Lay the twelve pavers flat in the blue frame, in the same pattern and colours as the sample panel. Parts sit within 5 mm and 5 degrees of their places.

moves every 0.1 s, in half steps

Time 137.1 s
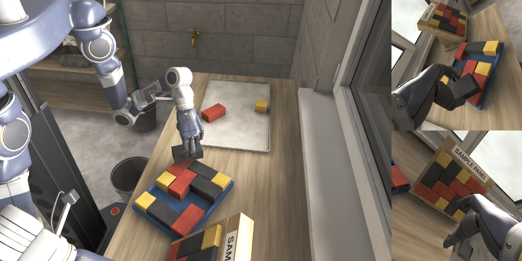C541 R451648301500600500598500479096t515488623i521606624m504606625r487607622l472604602e387657332 L483663412500600501476499597043t515483624i524426625m507426625r490458556l478458551e424659461

L464496448498544501500
L464496448500544500500
L463496446500544500500
L463498446498544501500t506456484r500499500
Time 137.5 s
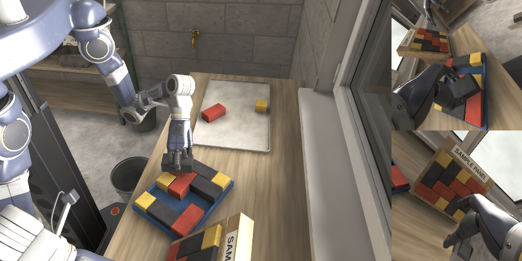C541 R451648301500600500598500479096t515488623i521606624m504606625r487607622l472604602e387657332 L476663402500600501506499600043t515483624i524426625m507426625r490458556l478458551e433657464

L464498448498542501500
L465498450500542500500
L465500451500542500500
L469504454497540499500
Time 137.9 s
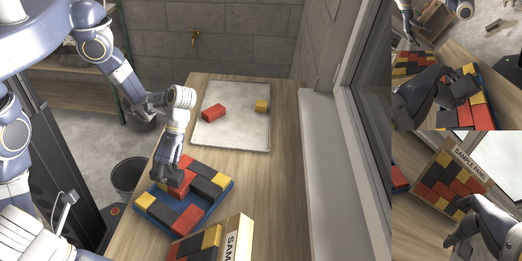C541 R451648301500600500598500479096t515488623i521606624m504606625r487607622l472604602e387657332 L468664388500600501542499591043t516483624i524426625m507426625r490457556l478458551e444654463

L474506463497534499500
L479508474500526500500
L487512484500518500500
L492512490498512501500
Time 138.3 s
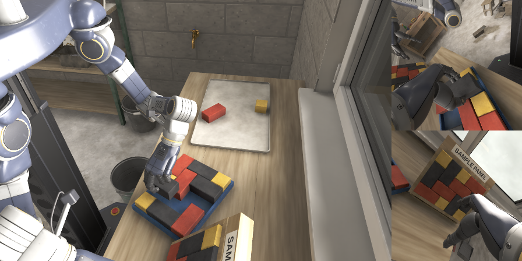C541 R451648301500600500598500479096t515488623i521606624m504606625r487607622l472604602e387657332 L464667383501600501558499581043t516483624i524426625m507426625r490457556l478458551e450652460

L495506498
hold
hold
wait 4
L499498503t503456484
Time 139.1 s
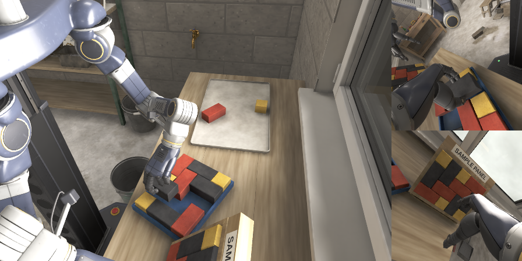C541 R451648301500600500598500479096t515488623i521606624m504606625r487607622l472604602e387657332 L464668382500600500559500580043t516483624i524426625m507426625r490457556l478458551e450652460

hold
L499496503
hold
hold
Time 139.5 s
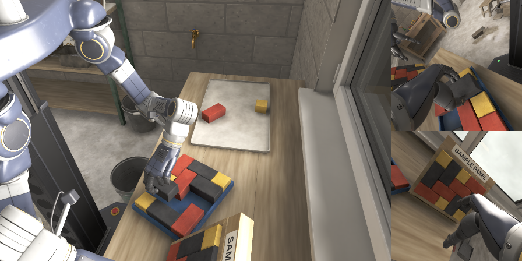C541 R451648301500600500598500479096t515488623i521606624m504606625r487607622l472604602e387657332 L464668383500600500559500580043t515483624i524426625m507426625r490457556l478458551e449652460

L498502501
L497508499
L497514499
L498518501
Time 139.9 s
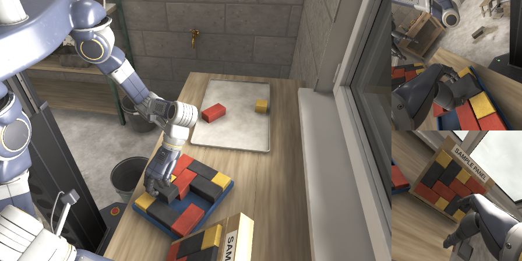C541 R451648301500600500598500479096t515488623i521606624m504606625r487607622l472604602e387657332 L464671382500600500559500580043t515483624i524426625m507426625r490457556l478458551e448652460

L500522500
L503524501
L501520502
L499514503
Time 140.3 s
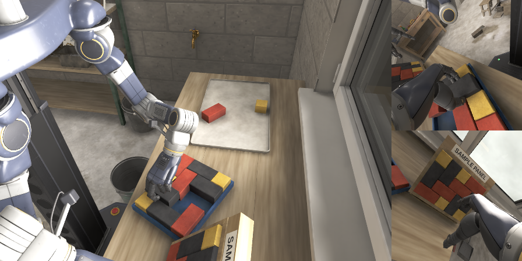C541 R451648301500600500598500479096t515488623i521606624m504606625r487607622l472604602e387657332 L464676382500600500559500580043t515483624i524426625m507425625r490457556l478458551e446654460

L497506503
L495500504
hold
hold
hold
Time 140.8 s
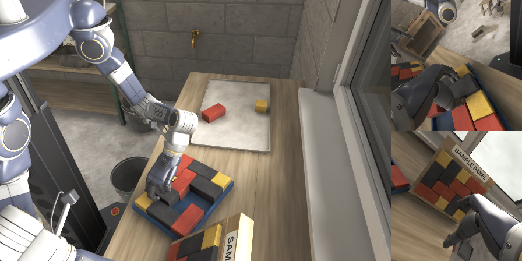C541 R451648301500600500598500479096t515488623i521606624m504606625r487607622l472604602e387657332 L464677382500600500559500581043t515483624i524426625m507426625r490457556l478458551e444654460

L497502503t502476495i499511498m499512496
Lt500499500i500501500m500501500
Lt500501500i500498500m500499500
Lt500502500i500497500m500497500
